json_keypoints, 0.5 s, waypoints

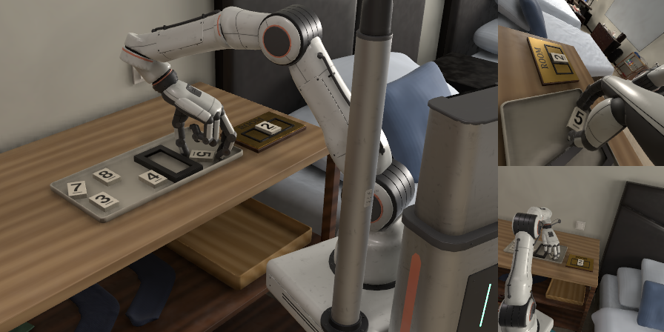R 547 153 27, -2 1 -100, -56 -83 0, 67, tips 21 22 177, 34 111 178, 9 111 178, -14 57 94, -30 55 84. Base. Camera -770 776 785, 76 -44 -48, -49 -87 1
{"arm": {"points": [549.7, 151.5, 146.9, 571.1, 188.9, 26.7, 522.5, 116.6, 27.1], "thumb": [21.3, 22.2, 176.8], "index": [33.6, 110.7, 178.1], "middle": [8.7, 110.5, 177.9], "ring": [-13.8, 56.8, 93.7], "little": [-30.2, 55.3, 84.4]}, "base": [0.0, 0.0, 0.000]}

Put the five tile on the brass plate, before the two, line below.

{"arm": {"points": [549.7, 151.7, 144.3, 571.2, 189.0, 24.1, 522.7, 116.9, 24.5], "thumb": [21.4, 22.6, 176.8], "middle": [8.7, 110.6, 178.0], "ring": [-13.8, 56.7, 93.7], "little": [-29.6, 55.3, 84.7]}, "base": [0.0, 0.1, 0.000]}
